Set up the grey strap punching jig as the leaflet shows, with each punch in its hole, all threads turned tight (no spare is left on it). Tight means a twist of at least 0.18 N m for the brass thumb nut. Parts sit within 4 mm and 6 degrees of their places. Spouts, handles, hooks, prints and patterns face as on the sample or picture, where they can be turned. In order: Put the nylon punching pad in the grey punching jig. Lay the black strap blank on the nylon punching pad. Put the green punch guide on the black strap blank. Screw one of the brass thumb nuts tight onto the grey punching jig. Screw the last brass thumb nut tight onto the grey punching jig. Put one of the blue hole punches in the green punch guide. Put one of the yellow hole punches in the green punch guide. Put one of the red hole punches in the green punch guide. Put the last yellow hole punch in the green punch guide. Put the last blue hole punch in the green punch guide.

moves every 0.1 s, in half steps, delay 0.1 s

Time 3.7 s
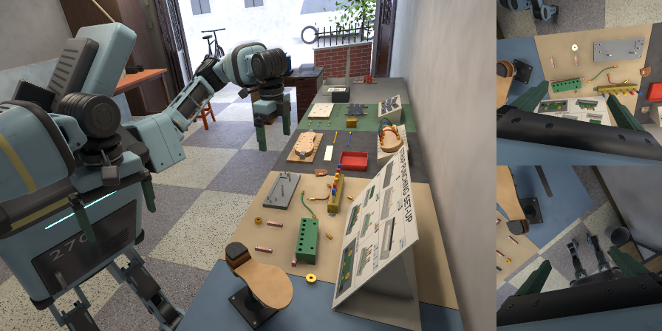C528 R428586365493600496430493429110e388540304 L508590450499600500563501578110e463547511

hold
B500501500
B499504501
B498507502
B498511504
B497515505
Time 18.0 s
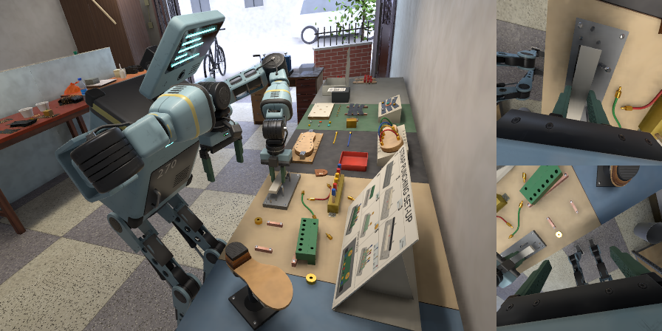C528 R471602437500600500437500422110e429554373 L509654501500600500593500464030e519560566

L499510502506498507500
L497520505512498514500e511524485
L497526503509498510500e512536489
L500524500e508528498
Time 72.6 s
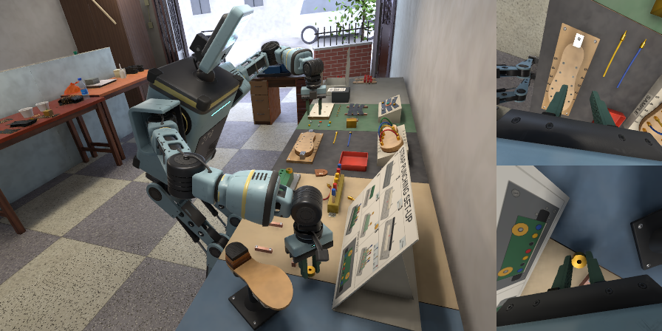C528 R520657394500600499412500453025e446587414 L562625596500600500597500477043e521558660

R493464577500464500500
R492472584500464500500
R491478590502466500500e489484495
R491482594502466502500e494482499
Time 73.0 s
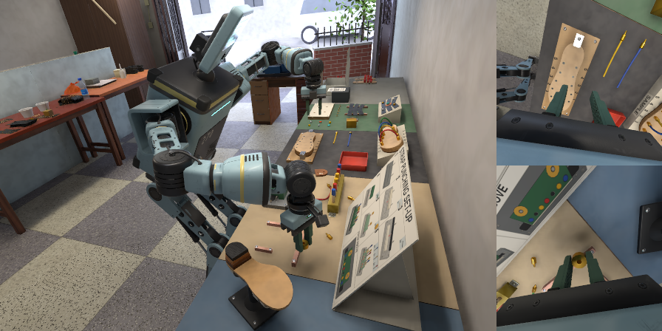C528 R519650409501600499426500433025e442585412 L562625596500600500597500477043e521558660

R492484598500466502500
R492488600500466500500
R490490600500466500500
R490490600500466500500
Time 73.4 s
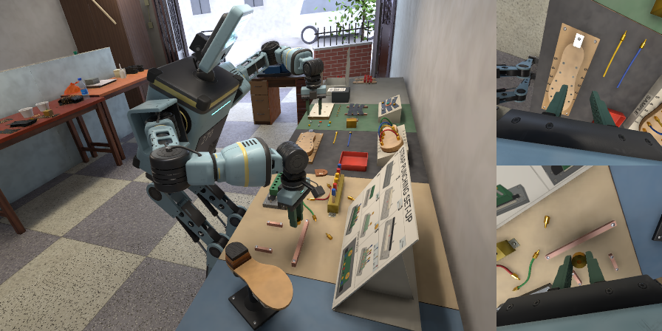C528 R517647430501600499446500416025e442582412 L562625596500600500597500477043e521558660

R492488600500466500500
R492488600500466502500e534490514
R490490600500466502500e536488516
R490490602502466500500e543492521
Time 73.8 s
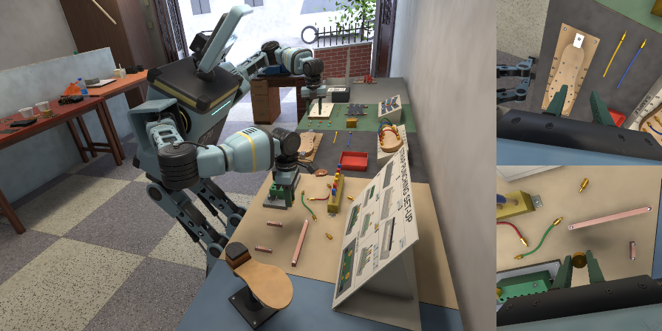C528 R515644452500600499469499405025e448581415 L562625596500600500597500477043e521558660

R492492600502466500500e547496525
R492494598500466500500e552492530
R491494590500468500500e550492532
R492498569500474500500e542498529
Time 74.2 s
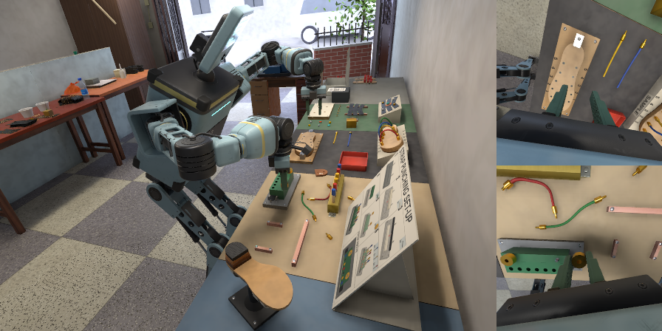C528 R513642477501600499498499400025e461578422 L562625596500600500597500477043e521558660

R494504549500480502500
R499504524
hold
R500500498502500500500
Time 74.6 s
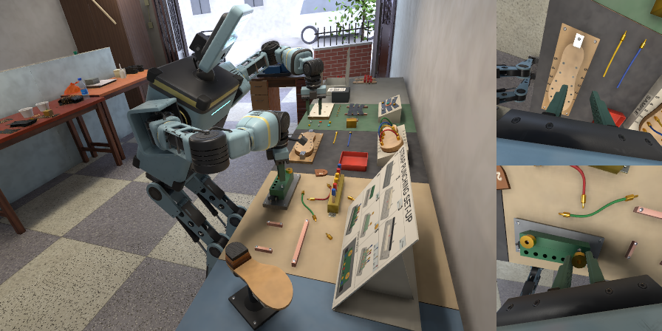C528 R512642485500600500510500401025e465579425 L562625596500600500597500477043e521558660

hold
hold
hold
hold
R500512500
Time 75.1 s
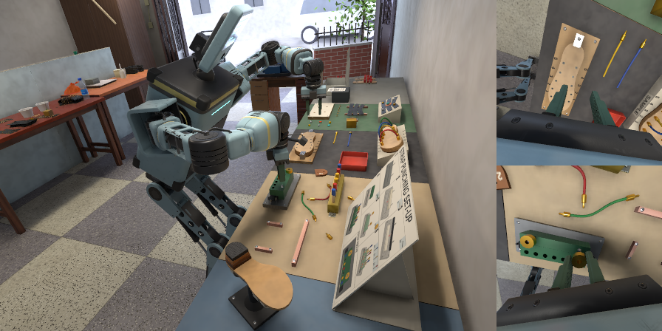C528 R512642485500600500510500401025e464579424 L562625596500600500597500477043e521558660

R500526500498500502500
R500528500
R500526500
R500522500
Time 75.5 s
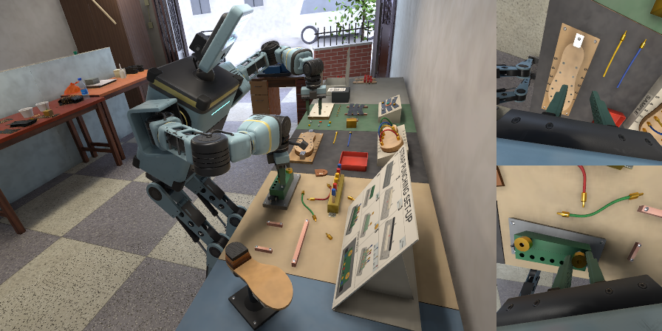C528 R512647485499600500510500401025e465582425 L562625596500600500597500477043e521558660

R500516500500508500500
R500508500500546500500
R500504500500588500500
R500504500500608500500e502500502
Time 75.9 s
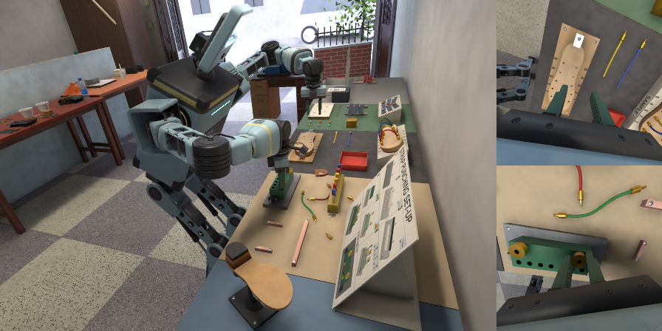C528 R511650485499600500496500400025e465583425 L562625596500600500597500477043e521558660

R500504500500610500500
R500504500500612502500
R500504500500612502500
R500504500500612500500e498502498
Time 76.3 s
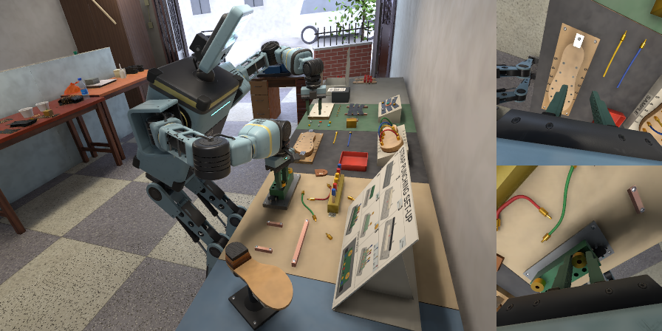C528 R511650485498600500418499443025e465584425 L562625596500600500597500477043e521558660

R500504500500604500500
R500504500500564500500
R500504500500524500500
hold
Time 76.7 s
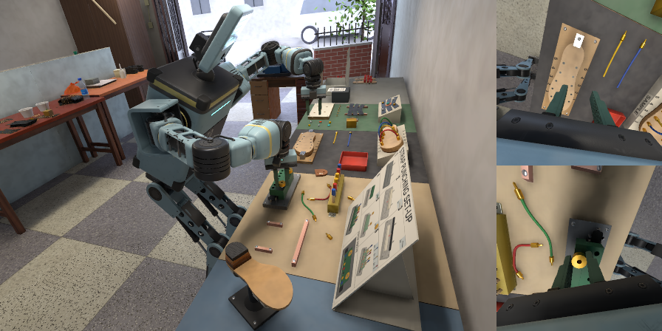C528 R511650485499600500400499499025e465584425 L562625596500600500597500477043e521558660

hold
R500504500500500500510
R500504500500500500504
R498502502
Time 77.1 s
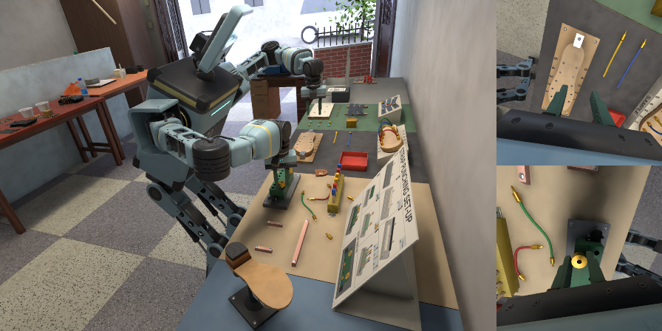C528 R511650485498600500400498500035e465585425 L562625596500600500597500477043e521558660

R495498507
R494496497
R495498474
R498498470
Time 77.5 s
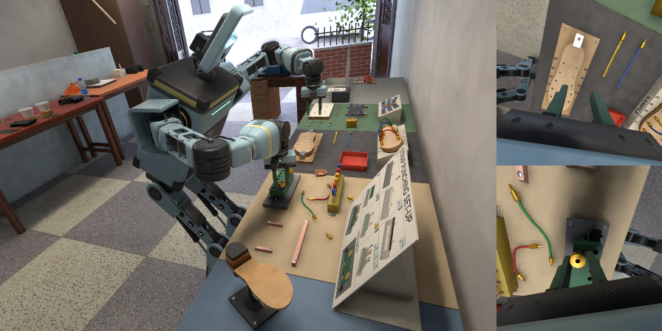C528 R511650486499600500400499500030e465585424 L562625596500600500597500477043e521558660

R507500487
R512500519
R510500553e542496533
R502500550
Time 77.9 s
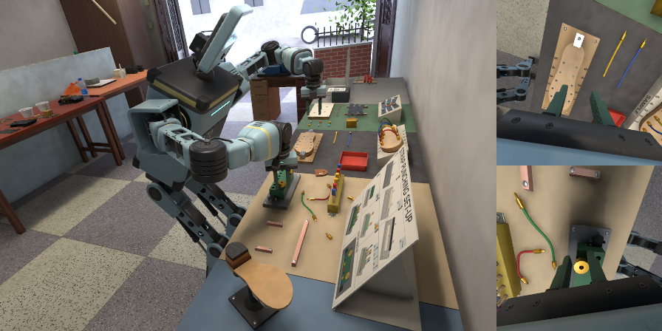C528 R512650483498600500400498500030e464585424 L562625596500600500597500477043e521558660

R494498517
R487500473500500500500
R491500441
R498500450
